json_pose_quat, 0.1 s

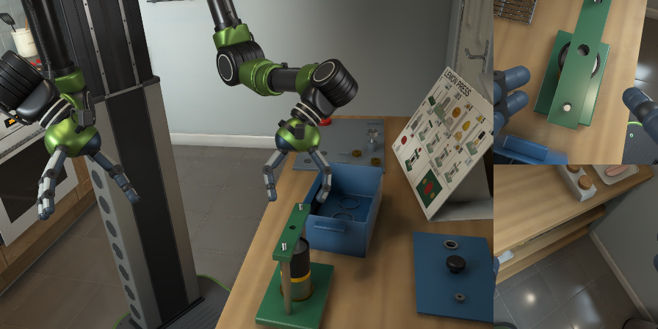R 455 -357 333, 67 -24 -71, 1 -95 32, 126, tips 0 -75 146, 12 74 147, -12 74 147. L 587 -9 221, 33 -46 -82, -79 -62 3, 78, tips 0 49 146, 12 -45 146, -12 -48 147. Base. Camera 1101 -580 707, -67 58 -47, 69 72 -9
{"right": {"position": [0.455, -0.357, 0.333], "rotation": [0.151, 0.922, 0.061, 0.351], "gripper": 0.126, "thumb": [0.000, -0.075, 0.146], "index": [0.012, 0.074, 0.147], "middle": [-0.012, 0.074, 0.147]}, "left": {"position": [0.587, -0.009, 0.221], "rotation": [0.141, 0.860, -0.415, 0.262], "gripper": 0.078, "thumb": [0.000, 0.049, 0.146], "index": [0.012, -0.045, 0.146], "middle": [-0.012, -0.048, 0.147]}, "base": [0.000, 0.000, 0.000]}

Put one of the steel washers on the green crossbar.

{"right": {"position": [0.455, -0.356, 0.333]}, "left": {"position": [0.552, 0.049, 0.203], "rotation": [0.140, 0.879, -0.349, 0.294], "gripper": 0.057, "thumb": [0.000, 0.037, 0.135], "index": [0.012, -0.032, 0.131], "middle": [-0.012, -0.036, 0.136]}}
